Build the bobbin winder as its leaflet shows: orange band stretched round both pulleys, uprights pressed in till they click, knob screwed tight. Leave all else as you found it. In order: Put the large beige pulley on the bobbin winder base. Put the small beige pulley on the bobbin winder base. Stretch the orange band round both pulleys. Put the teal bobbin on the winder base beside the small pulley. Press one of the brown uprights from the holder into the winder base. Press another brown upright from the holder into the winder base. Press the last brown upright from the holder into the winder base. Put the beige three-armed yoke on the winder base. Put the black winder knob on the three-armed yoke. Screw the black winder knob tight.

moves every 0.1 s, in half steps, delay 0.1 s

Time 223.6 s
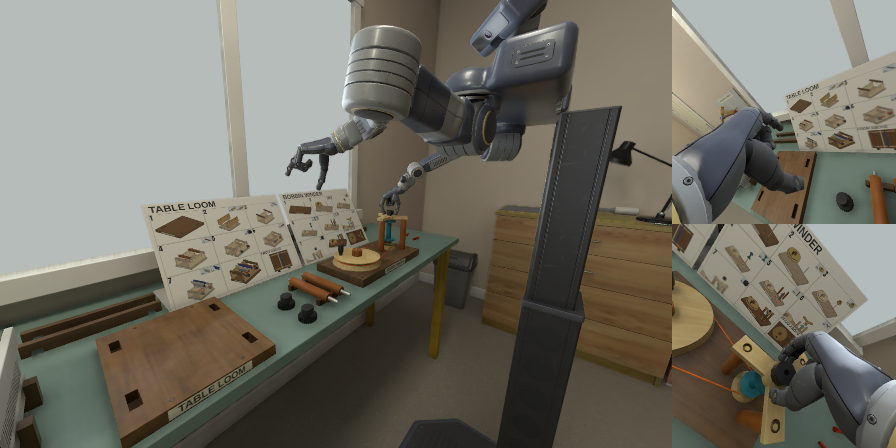C513 R569553562501600499414501551045t515517624i523576626m506577625r490540566l479540559e661465542 L478506431462591516591540488057t515502624i515404625m506456574r490460566l478461560e517471340

R502498499500450500500e532578500
R502498499500444500500e532620495
R502498499501436502500e513630494 Le497500499
R504500499501432502500e485614493
R504502499502420499500e455592499
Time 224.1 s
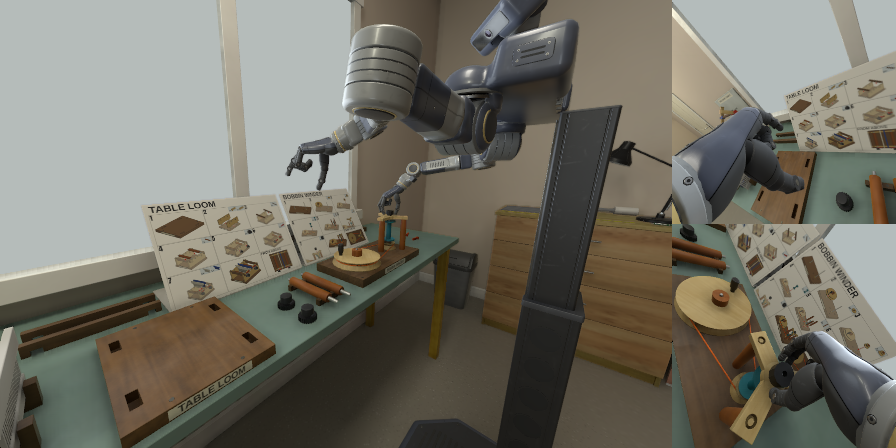C513 R569552562500600500400500502045t515517624i523576626m506577625r490540566l479540559e667487541 L478506431462591516591540488057t515502624i515404625m506456574r490460566l478461560e518471340

R502500499501402497500
R501502496499392498500
R499498496500390500500e385478523
R501496497500400500500e388460518
R504496499502418499500t500501500i500499500m500499500
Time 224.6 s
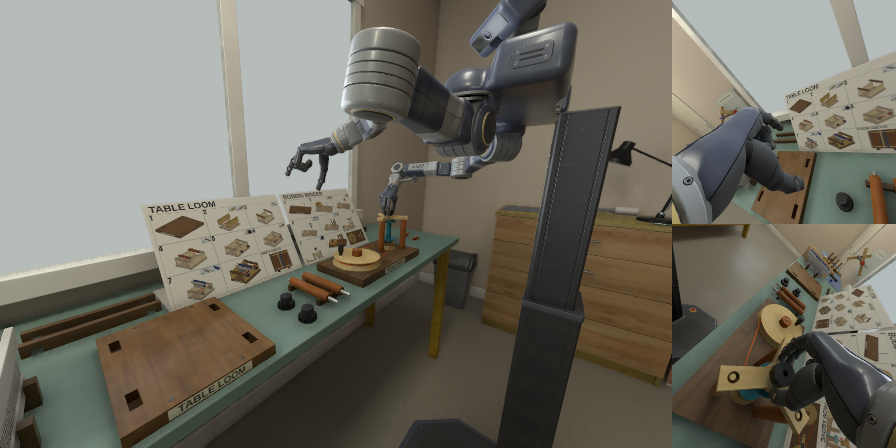C513 R569553562500600500437500422045t515517624i523576626m506577625r490540566l479540559e646498544 L478507431462591516591540488057t515502624i515404625m506456574r490460566l478461560e517471340

R504496499502444499500t500505500i500495500m500495500
R503498497502468499500i500495500
Rt500505500i500495500m500495500
R502498499500506500500t500499500i500495500m500495500
R502498499500528500500i500495500m500495500
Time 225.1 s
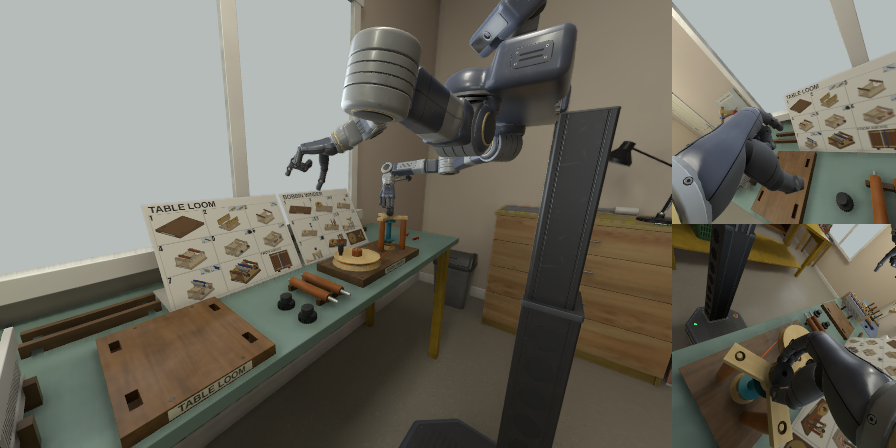C513 R569553562500600501479501402037t515520624i523571626m506572625r490540566l479540559e631493545 L478507431462591516591540488057t515502624i515404625m506456574r490460566l478461560e518471340

R502500499500550500500i500499500m500495500e553510501
R504500499500576500500t500503500i500498500m500499500
R504500501502598499500t501510499i499495499m500497499r500500499l500500499e605516491
R505500502502606499500t501517497i499492498m500494497r500500497l500500497
R504500501501608502500t502518496i499491497m500491496e598500479
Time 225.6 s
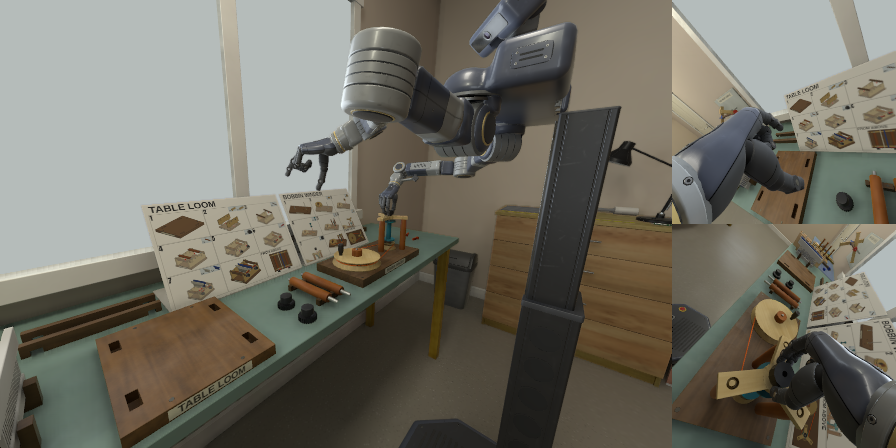C513 R569553562502600501423502437034t514520624i524569626m506569626r490540565l479540559e649497544 L478507431462591516591540488057t515502624i515404625m506456574r490460566l478461560e518471340

R502498499501600502500r500500497e579474483
R502498499501584502500r500500497l501501498e554462490
R504498499501572502500t503515497i499490498l501501498
R503498497501568502500r500500497l501501498e513448502
R503498497500564500500l500500498e496432508
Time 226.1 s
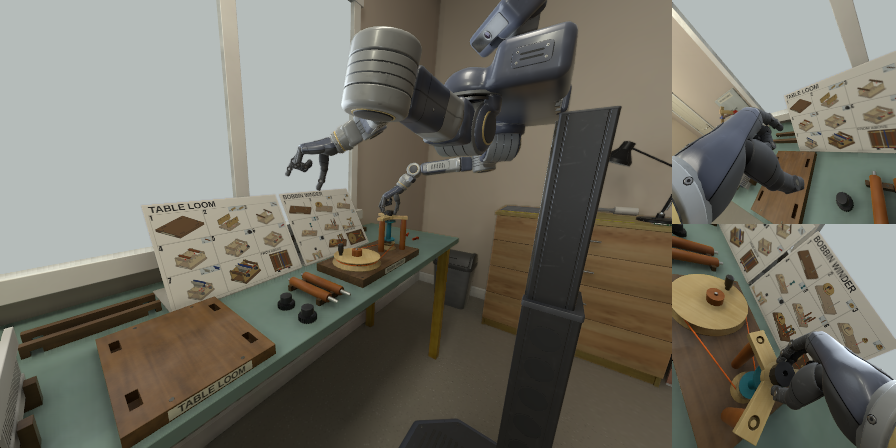C513 R569553562501600500401501514033t514521624i524568625m507569625r490540561l479540555e668491540 L478507431462591516591540488057t515502624i515404625m506456574r490460566l478461560e518471340

R503498497500562500500r500501497l500500498
R503500497500560500500
R504498494500566500500r500501498l500501498e475498508
R502498495502576499500
R503498497502582499500t504515497i498490497m499490497r499501498
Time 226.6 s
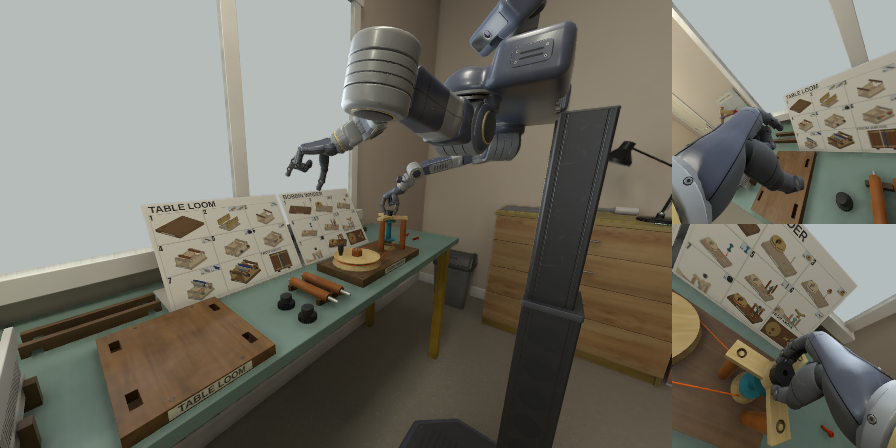C513 R569553562501600499428501569032t514522624i525568626m507569625r490541557l479541552e666481542 L478507431462591516591540488057t515502624i515404625m506456574r490460566l478461560e518471340

R503498497502594499500e426526517
R502498495502604499500e400520518
R501498496502610499500
R501498496499612498500e389532502
R501498496499612498500
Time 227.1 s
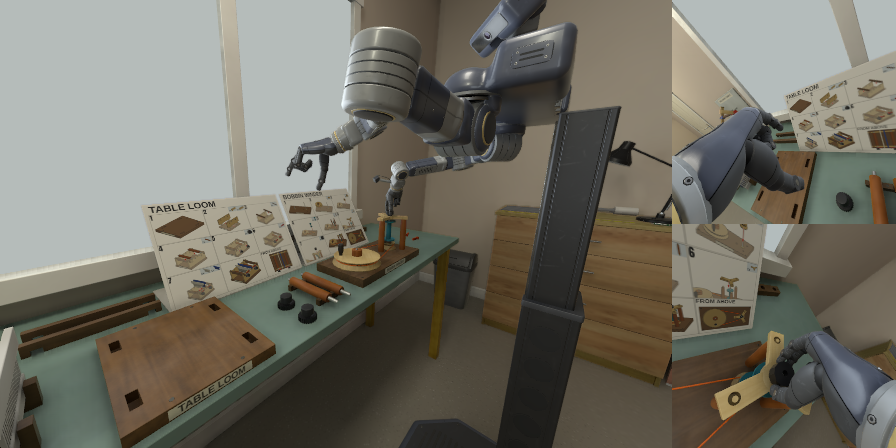C513 R569553563499600499514501599032t515521624i524568625m506569625r490542556l478542551e646488546 L478507431462591516591540488057t515502624i515404625m506456574r490460566l478461560e518471340

R501498496501608497500e401508490
R502498493501594497500e416474491
R500498494500574500500e433464491
R501498496500550500500e455474492
R501498496500528500500
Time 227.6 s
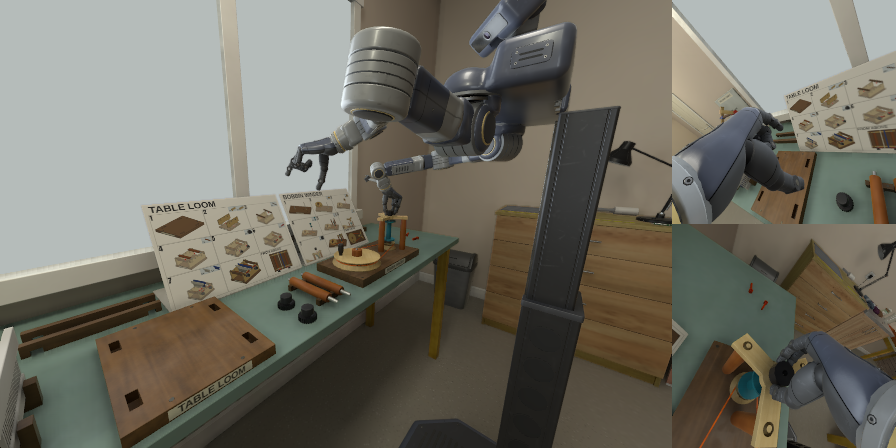C513 R569553563499600500582501558032t516522624i524569625m506569625r490542556l478542551e623487544 L478507431462591516591540488057t515502624i515404625m506456574r490460566l478461560e518471340

R501498496500512500500e484490497
R499498496
Rt500515496r500501500
hold
Rt500512498i499492498m500493498
Rt500505499i499497499m500497499
Rt500499500i500501500m500501500r500499500
R499498496500502500500t500498500i500502500m500502500
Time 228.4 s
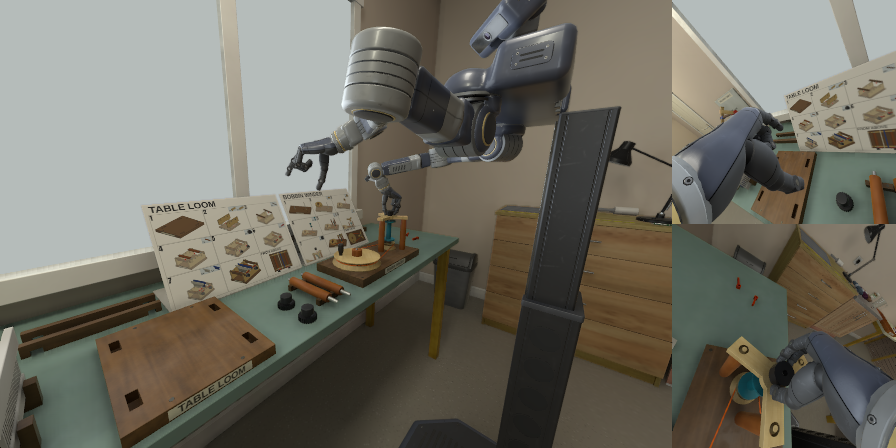C513 R569553562499600500589501546033t516521624i524569625m506569625r490543556l478542551e620485543 L478506431462591516591540488057t515502624i515404625m506456574r490460566l478461560e518471340

Rt500497500i500503500m500503500
R501498497500494500500t501495500i500503500m500503500
R502498499500482500500t500497500i500505499m500505499r500499504l500499503
R504498499500464500500
R504498499500444500500i500502500l501497504
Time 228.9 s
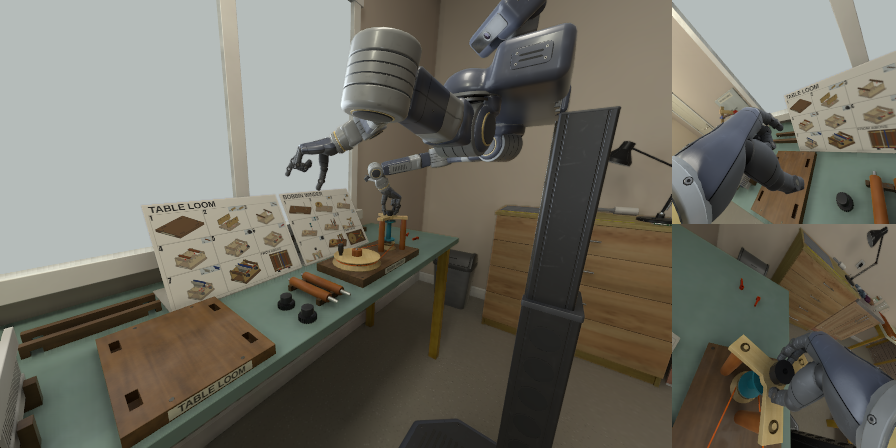C513 R568553562500600500586501551043t516517624i524575625m506574626r490541557l478541552e620485544 L478507431462591516591540488057t515502624i515404625m506456574r490460566l478461560e518471340

R504498501500422500500t499500500r500500505l501499504e548474511
R504500501500404500500l501499504
R504500499500396500500r500500504e579466509
R502500499500394500500l500500502
R502498499498394501500r500500502e590470496
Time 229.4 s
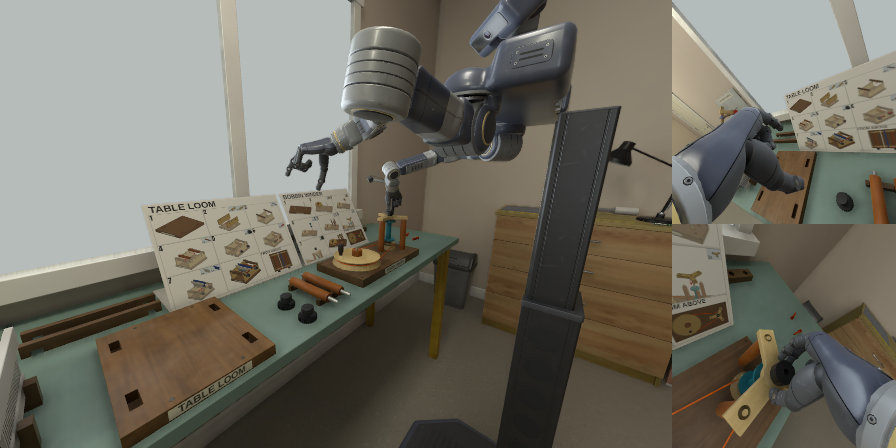C513 R569553562500600500525500597046t515517624i524577625m506577625r490541564l479539558e636478546 L478507431462591516591540488057t515502624i515404625m506456574r490460566l478461560e518471340

R502498499498396501500l500500501
R502498499501402502500e584476486
R502500499499408503500
R502500499498420501500e533458486
R503496501501438502500
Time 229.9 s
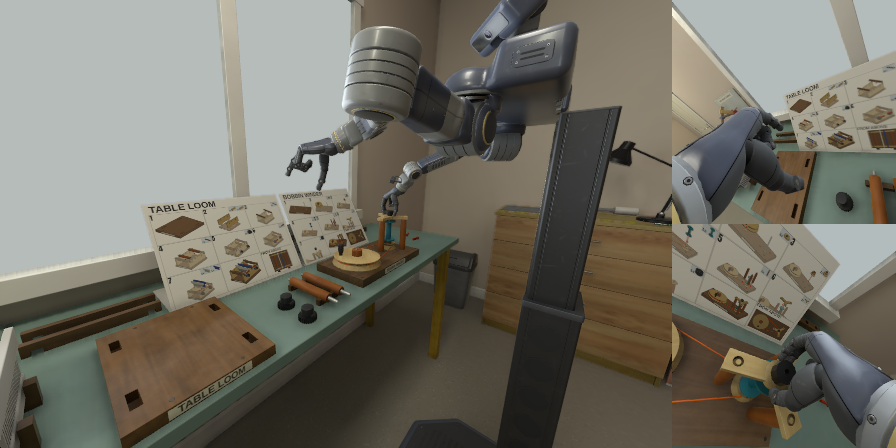C513 R569553562501600499434502575046t515517624i524577625m506577625r490541566l479539559e659470544 L478507431462591516591540488057t515502624i515404625m506456574r490460566l478461560e518471340

R501496502501450502500
R501498502500454500500e512508498
R501498502500452500500
R502498499500446500500
R504500499500444500500
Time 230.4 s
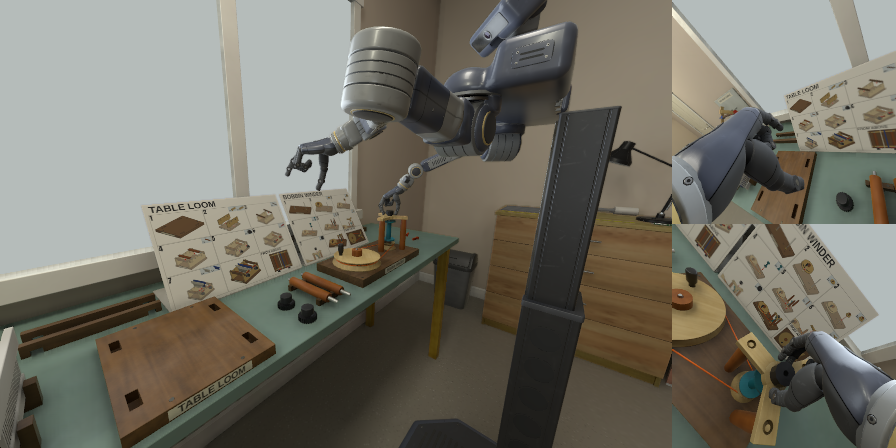C513 R569553562501600500405501533046t515517624i524577625m506577625r490541566l479539559e663468542 L478507431462591516591540488057t515502624i515404625m506456574r490460566l478461560e517471340

R502500499499442503500
R501498497501434502500
R501498497500418500500
R501500497500404500500e429536516
R499500498500398500500
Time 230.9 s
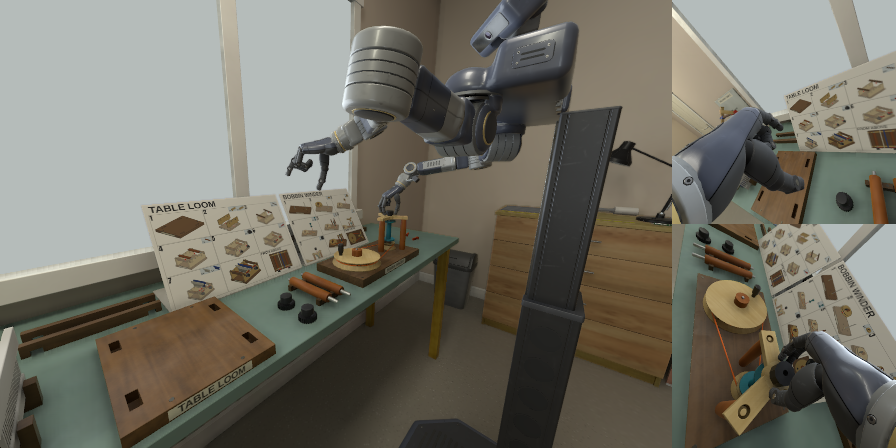C513 R569553562501600500404501471046t515517624i524577625m506577625r490541566l479539559e662489543 L478506431462591516591540488057t515502624i515404625m506456574r490460566l478461560e517471340

R499498498502394499500
R503500497502392499500e380496508
R503500497502398499500
R503498497502416499500e396484494
R504496499501436497500t500505500i499495500m500496500
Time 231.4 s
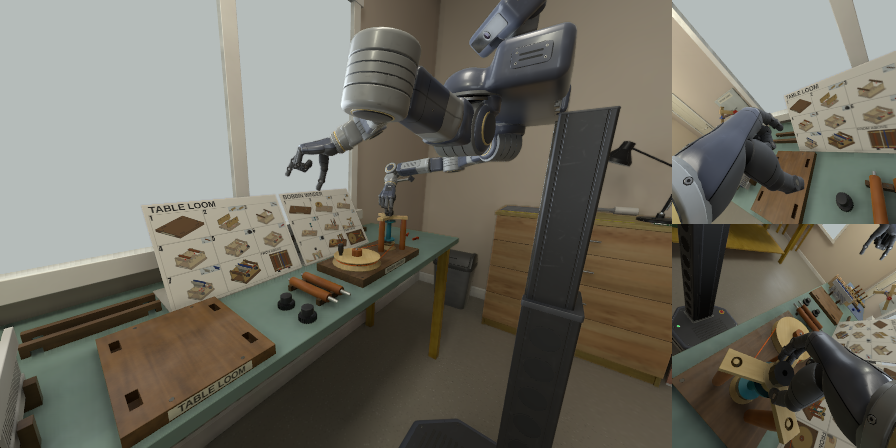C513 R569553562499600500463500407046t515517624i524577625m506577625r490541566l479539559e634490545 L478507431462591516591540488057t515502624i515404625m506456574r490460566l478461560e518471340

R504496501501460497500
R504498499502480499500i500495500m500496500
R504500499502498499500t500499500i500495500m500496500
R504500499500518500500i500495500m500496500
R504500499500540500500i500498500m500496500
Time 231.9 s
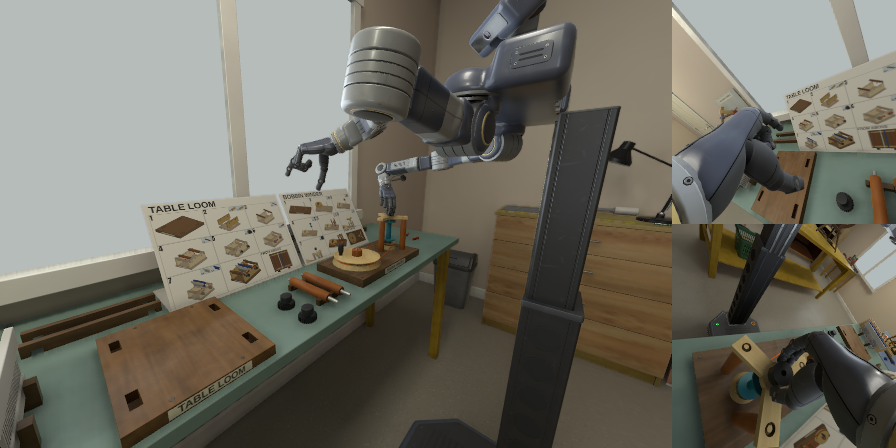C513 R568553562500600501504501400037t515520624i524571625m506572625r490541566l479539559e623488544 L478507431462591516591540488057t515502624i515404625m506456574r490460566l478461560e518471340

R504500499500560500500i500501500m500496501e563504510
R502500499500582500500m500496500
R503500501500598500500t500502500i500498500m501500500
R504498501501604502500t500508499i499494499m500498498r500500499l500500499e614504494
R504498501503604501500t501515497i499491498m500494497r500500497l501500497
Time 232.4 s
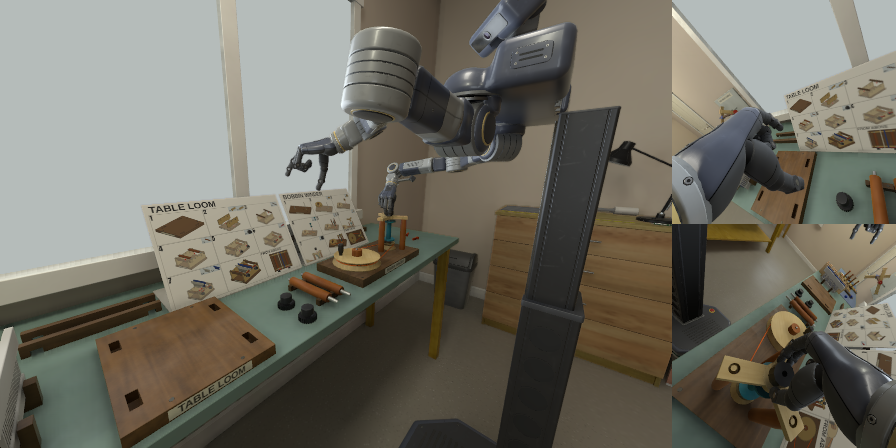C513 R568553562501600500443501418037t515518624i524570626m506569626r490541566l479539559e644491546 L478507431462591516591540488057t515502624i515404625m506456574r490460566l478461560e518471340

R504498499500604500500t502517497i499491498m499491497e590480484
R502496499501598502500i499491498r500500497e569460485
R502496499501580502500t503516497i499490497m500490497r500500497l501501497e540438493
R504498499501566502500
R503498497502562499500m500491497r500500497
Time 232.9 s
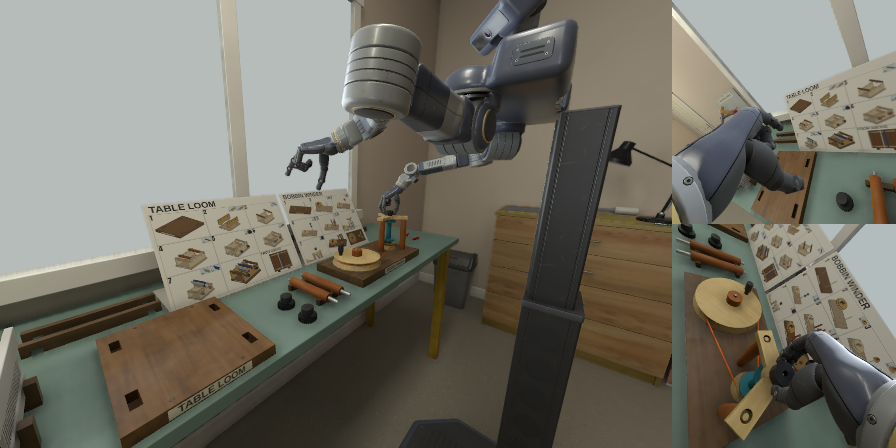C513 R569553562501600500400501494033t514521624i524568625m506569625r490540562l479539556e665482542 L478507431462591516591540488057t515502624i515404625m506456574r490460566l478461560e518471340

R503498497502556499500i498490498r500500497l500500498
R503498497500550500500e470428500
R503498497500546500500r500501497l500500498e479464501
R503498497500534500500
R503496497502522499500
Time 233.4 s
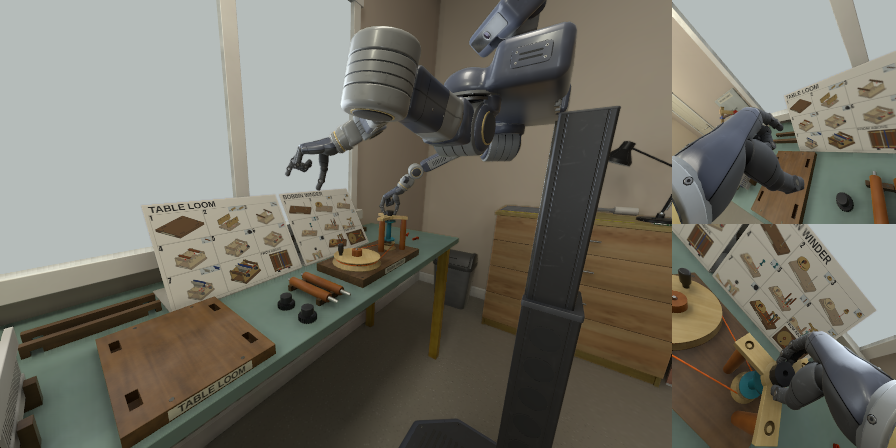C513 R569553562501600499409501541033t514522624i524568626m506569625r490540559l479540553e661464542 L478507431462591516591540488057t515502624i515404625m506456574r490460566l478461560e518471340

R503496497502510499500r499501499l500501499
hold
hold
R503498497502506499500t503520495i499487496m500488496r500501500l500501500
R503498497502516499500t505534489i498480494m499482493
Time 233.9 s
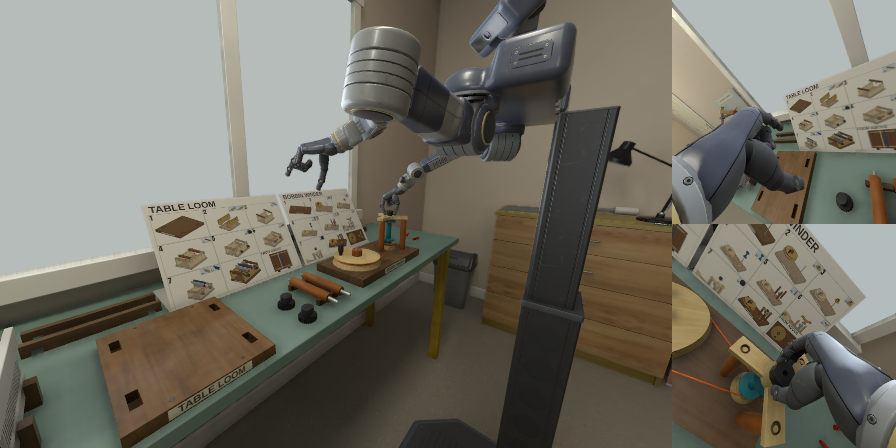C513 R569553562500600499415501553033t514522624i524569626m506569625r490542556l479541551e660464542 L478507431462591516591540488057t515502624i515404625m506456574r490460566l478461560e518471340

R502498495499536498500t506541483i497476491m499478490
R502498495499558498500t506541482e478518510
R502498495502580499500t507542482i496475491m499476490r500501499
R501498496502598499500e426530517
R501496497502606499500
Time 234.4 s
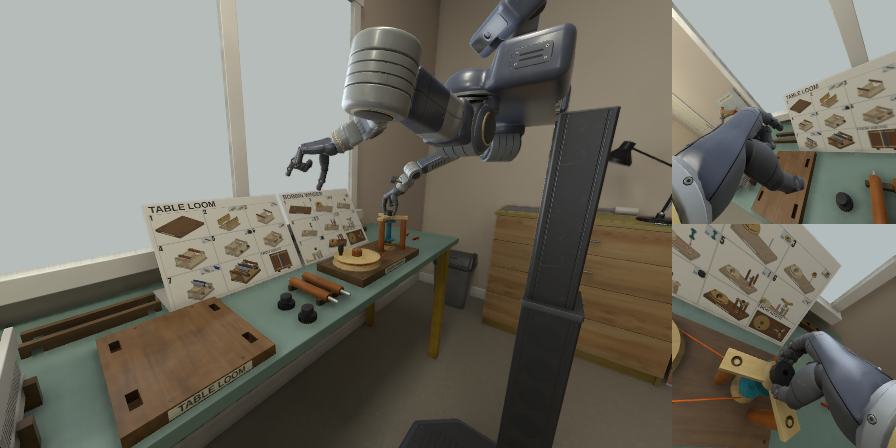C513 R569553562500600499446501584030t514523624i526568626m506569625r490543556l478542551e656469544 L478507431462591516591540488057t515502624i515404625m506456574r490460566l478461560e518471340

R501496497501606497500e400528509
R501498496499606498500
R501496496499604498500e405532495
R501496496499588498500
R502496495501570497500
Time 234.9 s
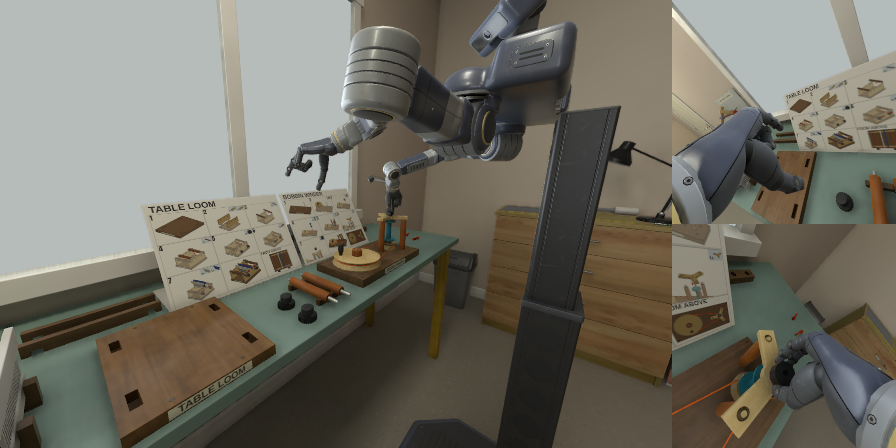C513 R569553563499600499542501591030t512523624i526567626m505568626r490543556l478542551e632477546 L478507431462591516591540488057t515502624i515404625m506456574r490460566l478461560e518471340

R502496495502546499500t509543481i494475490
R502496495500524500500
R502496495499510498500
R502496493499504498500
hold
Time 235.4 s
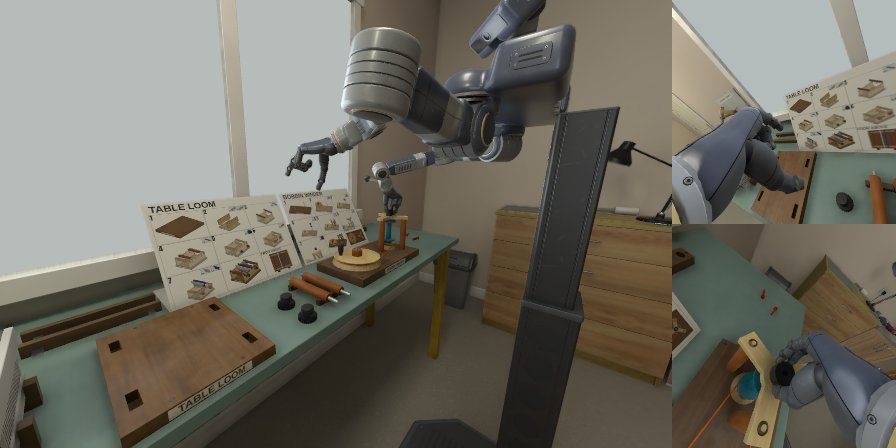C513 R569553563499600500573500568030t512523624i525567626m505568626r490543556l478542551e624482545 L478507431462591516591540488057t515502624i515404625m506456574r490460566l478461560e518471340

hold
Rt505523493i497487496m501488495
Rt500501500i500500501m500499500
Rt500499500i500501500m500501500
Rt500497500i500502500m499502500
R501498496t500497499i500503499m499503499
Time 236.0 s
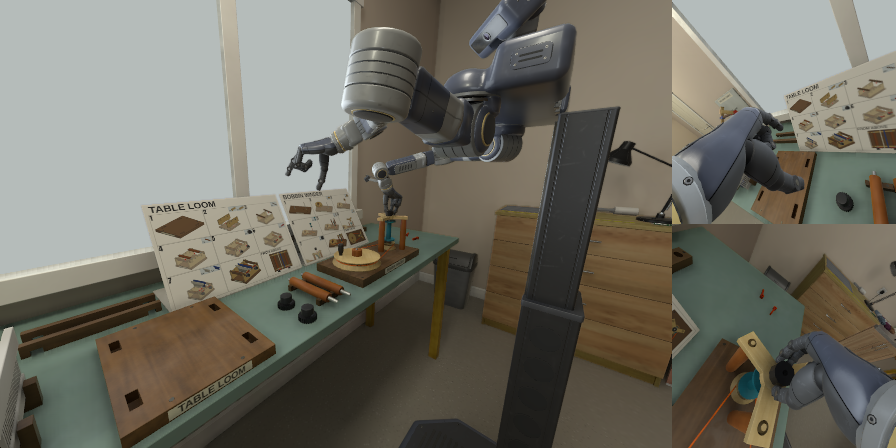C513 R569553562499600500573500568035t512521624i526570626m505571626r490543556l478542551e624482545 L478507431462591516591540488057t515502624i515404625m506456574r490460566l478461560e518471340

Rt501493499i499506499m500507499r500499502l500499501
Rt502495500i499507499m501508499r500500504l500500503
Rt502498501i498506500m501504500r500499504l501498505
Ri499501500m501500500r500497504l500499503
Rr500497504l501498504
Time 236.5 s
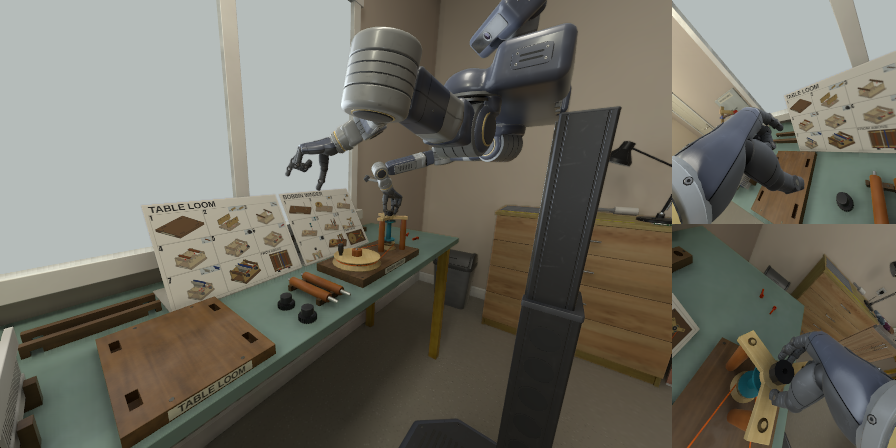C513 R569553562500600500573500568048t514515624i524578625m505579625r490543559l478541554e624482545 L478507431462591516591540488057t515502624i515404625m506456574r490460566l478461560e518471340

Rt501501500r500499504
Rr500501503l501499503
R504498499500496500500r500500502
R504498499500492500500r500500502e504492501
R502500499500478500500l500500501e510484503
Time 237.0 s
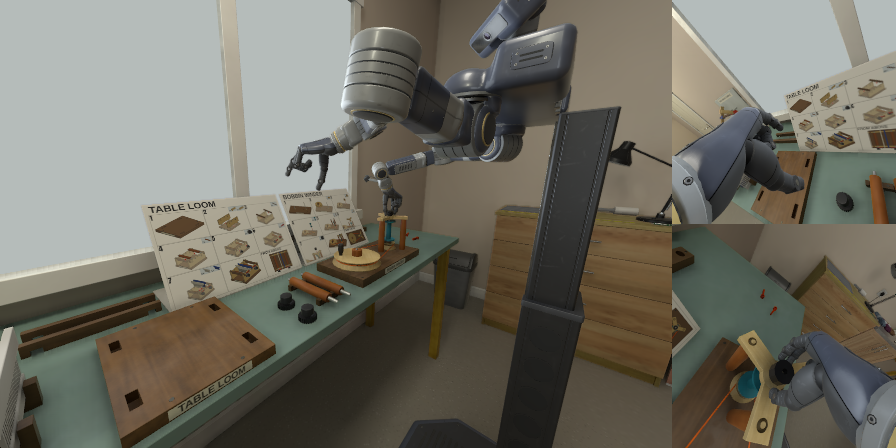C513 R569553562500600500572500569046t515517624i524577625m506577625r490540565l479539559e624482545 L478507431462591516591540488057t515502624i515404625m506456574r490460566l478461560e518471340

R502500499500460500500
R504498499500442500500
R504498501500424500500e558478508
R504500499498412501500e570472506
R502498499499410503500
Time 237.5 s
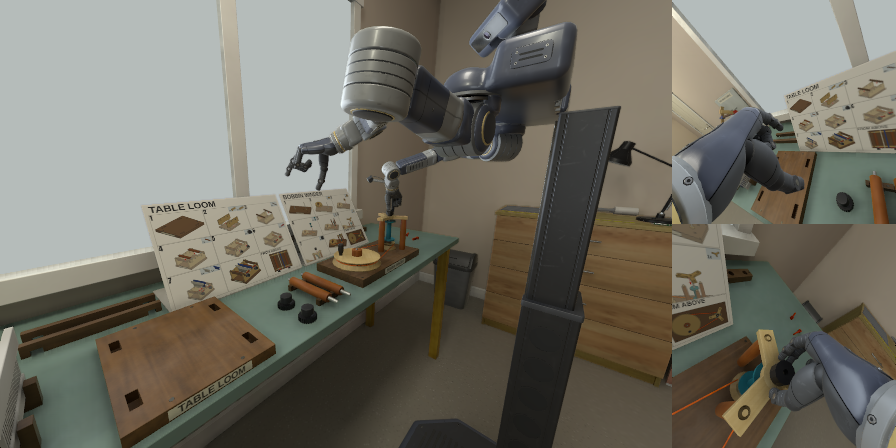C513 R569553562501600500535500594046t515517624i524577625m506577625r490540566l479539560e633477546 L478507431462591516591540488057t515502624i515404625m506456574r490460566l478461560e518471340

R502498499501410502500e579476496
R502500499500410500500
R502498499500418500500e564480489
R503496501501434502500
R502498499499454503500t500505500i500495500m500495500
